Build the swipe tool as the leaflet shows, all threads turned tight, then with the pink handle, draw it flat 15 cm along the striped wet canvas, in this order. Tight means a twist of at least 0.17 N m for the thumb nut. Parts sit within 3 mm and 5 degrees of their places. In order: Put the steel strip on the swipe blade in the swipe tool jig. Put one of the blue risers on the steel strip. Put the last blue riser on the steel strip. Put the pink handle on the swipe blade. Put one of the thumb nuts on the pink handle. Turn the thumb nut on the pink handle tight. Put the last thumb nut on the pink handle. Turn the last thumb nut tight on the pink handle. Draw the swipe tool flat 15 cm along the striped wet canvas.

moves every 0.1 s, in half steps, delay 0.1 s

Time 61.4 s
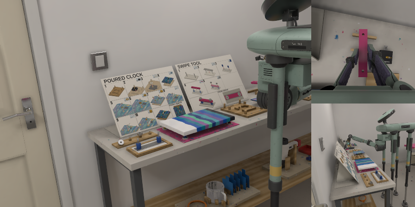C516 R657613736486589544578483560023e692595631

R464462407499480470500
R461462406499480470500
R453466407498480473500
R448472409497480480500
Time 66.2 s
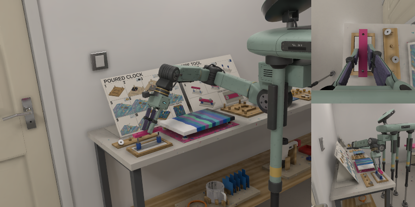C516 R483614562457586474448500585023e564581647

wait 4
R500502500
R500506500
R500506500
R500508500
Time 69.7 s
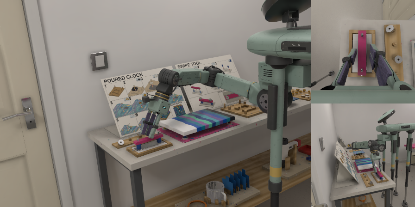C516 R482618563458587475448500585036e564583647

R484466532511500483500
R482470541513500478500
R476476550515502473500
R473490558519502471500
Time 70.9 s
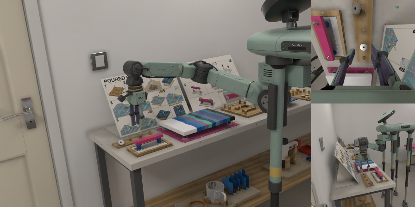C516 R471616589500600499449501586046e550573629

hold
hold
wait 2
R500508500500498500488
R500516500
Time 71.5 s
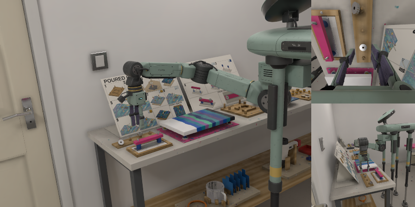C516 R471617589500600499449500586046e550573629

R500528500502500499500
R500534500502500499500
R500532500
R500528500
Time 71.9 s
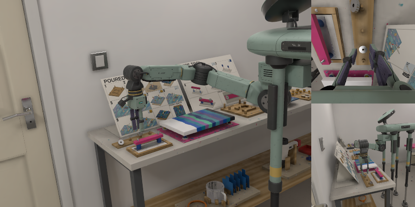C516 R471622589500600500448500585034e550575630

R500520500
R500512500
hold
hold
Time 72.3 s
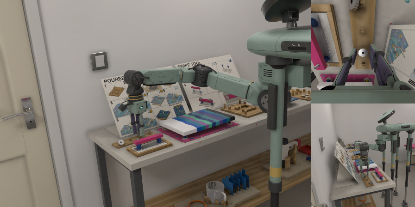C516 R471626589500600500448500585034e550577631

R500500500500500500485
hold
hold
hold
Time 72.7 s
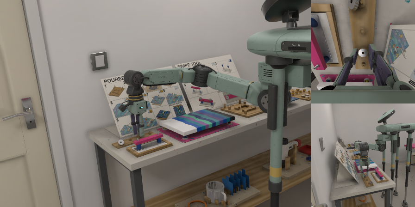C516 R471627589500600500448500585026e550577631

hold
R500500500500500500493
hold
hold
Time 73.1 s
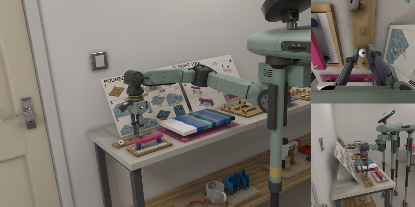C516 R471627589500600500448500585023e550577631

R500494500
R502488499
R504476499500498500500
R505466496500494500500
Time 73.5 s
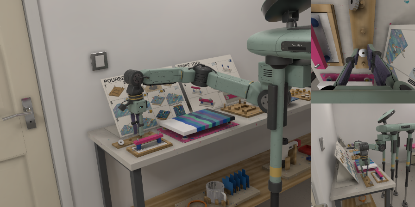C516 R471625589500600500448500585023e550577631

R511460489500486500500
R518462485500480500500e502490499
R524470480500472500500
R529480476499464498500
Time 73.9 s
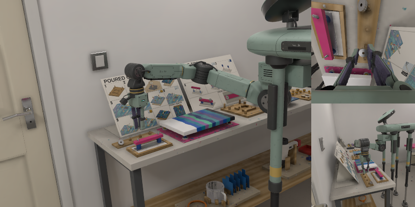C516 R473617587500600500440500580023e550574630

R532484473499462498500
R534486472500462500500
R537488468500460500500
R535488469499462498500
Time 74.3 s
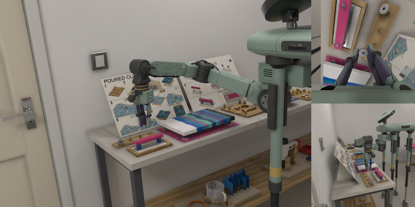C516 R480614581500600500421500561023e552573632

R534488472499462498500
R531488475500462500500
R528494478500460500500
R523498481499460498500
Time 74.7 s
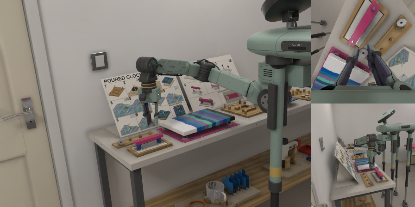C516 R487611575500600500407500536023e553572633

R518502485499462498500
R513506489500466500500e503498503
R509510495500472500500e508490503
R505510496500480500500e507488502
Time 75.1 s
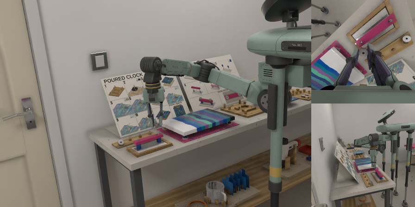C516 R491611571500600500400500508023e553573633

R503510497500488500500e505494502
R501508497
hold
R501502502
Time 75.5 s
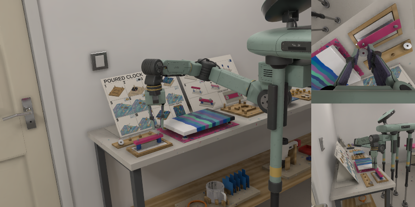C516 R492614571500600500400500498023e554571634

hold
R500500500
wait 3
R499500498
R500502496
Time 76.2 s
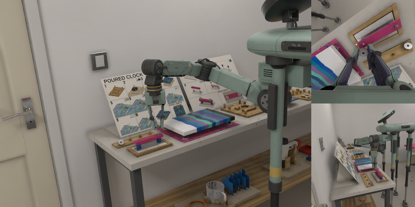C516 R492614571500600500400500498023e554571634

R500504494
R501506491
R500506489
R500504489
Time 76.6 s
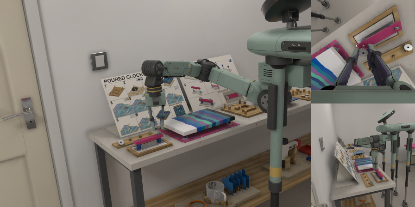C516 R492615569500600500400500498023e554572633

R498504490
R499504492498500501500
R500504494
R501506497
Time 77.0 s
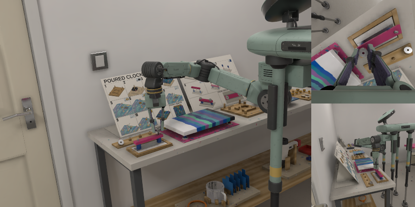C516 R492616567500600500400500498023e553572632

R500510500
R500510500
R500508500
R500508500
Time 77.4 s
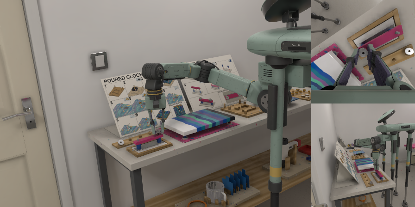C516 R492618567500600500400500498023e553573633

R500508500
hold
R500500500
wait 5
R500500500499544498507
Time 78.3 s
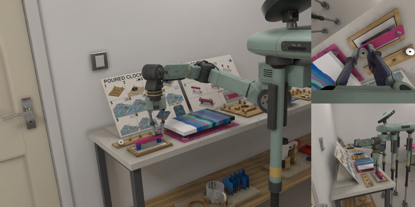C516 R492618567500600500400500498023e553573633

R500500500499588498500
R500500500500604500500
R500500500500604500500
R500500500499608498500
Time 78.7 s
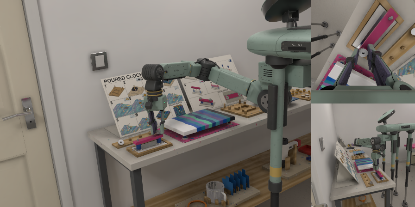C516 R492618567500600500412500547023e554570632

R500500500499608498500e507480495
R500500500500604500500e501502502
R500500500500604500500
R500500500499606498500e497502499
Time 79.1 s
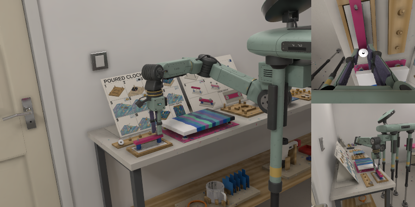C516 R492618567500600499472500596023e555566632

R500500500499608498500e498506501
R500502500500608500500
R500500500500604500500e498504501
R500500500500606500500
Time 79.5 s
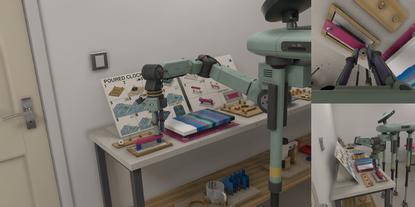C516 R492618567500600499548501588023e555565632

R500502500500606500500e501494497
R500500500501606497500e497504499
R500500500499608498500
R500502500500608500500e505484496
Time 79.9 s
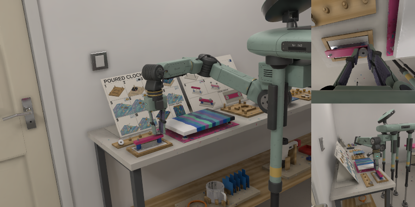C516 R492618567500600500596500528023e555566632

R500500500502602499500
R500500500500564500500
R500500500500522500500
hold
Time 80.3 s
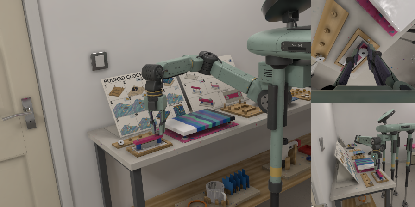C516 R492618567500600500593500462023e557562631

hold
R500500500500500500510
R500500500500500500508
hold
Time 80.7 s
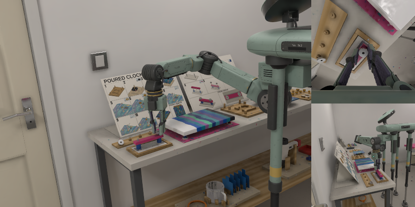C516 R492618567500600500592500461024e557562631

hold
R500500500500492500500
R500500500500454500500
R500500500500414500500
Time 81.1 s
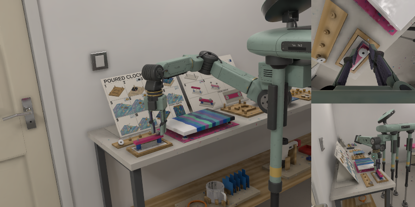C516 R492618567500600500593500463032e557562631

R500502500500394500500
R500500500500390500500
R500500500500388500500
R500500500500388500500e490534506
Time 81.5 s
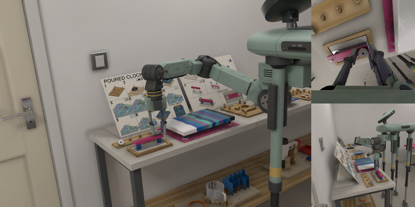C516 R492619567500600500595500532032e555567632

R500500500500390500500
R500500500500390500500
R500500500500390500500
R500500500501392502500
